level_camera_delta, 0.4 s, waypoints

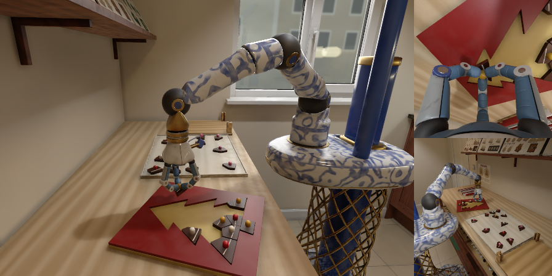R -74 369 633, 1 100 0, 31 0 -95, 9, tips 0 -13 132, 11 6 132, -12 6 132. Base. Camera 435, 1 32 95, 100 -2 0

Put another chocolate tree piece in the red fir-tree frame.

R476505420498475501491t500503498i496498498m504497497 B500500500
